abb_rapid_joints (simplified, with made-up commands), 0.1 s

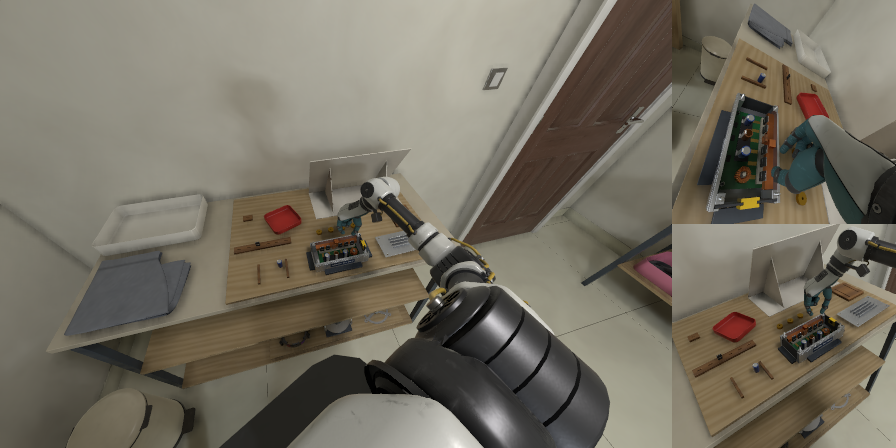R joints 13 48 87 73 -74 -46, 462 -437 106, -1 0 -100, 74 67 0, 12, tips 15 28 124, 15 65 125, 6 44 75, -10 40 66, -21 39 60. Torso joints 414. Base. Head -39 45. Camera 62 -52 719, 54 -44 -72, -63 -78 1
MoveAbsJ [12.6,48.0,86.9,73.5,-73.6,-45.8], v10, fine, tool0;
g_MoveTo 11.9;
Set_thumb [14.8,27.6,124.3];
Set_index [15.1,65.3,125.3];
Set_middle [6.1,43.6,74.6];
Set_ring [-10.0,40.1,66.5];
Set_little [-21.3,39.0,59.8];
Set_torso [414.3];
Set_base [0.0,0.0,0.0];
Set_head [-39.0,45.4];

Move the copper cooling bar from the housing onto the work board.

MoveAbsJ [12.1,48.6,86.9,74.3,-73.1,-46.0], v80, fine, tool0;
Set_thumb [14.4,27.5,124.8];
Set_index [14.9,65.9,125.4];
Set_middle [6.0,43.5,74.6];
Set_little [-21.0,39.0,59.9];
Set_base [18.0,17.9,-1.0];
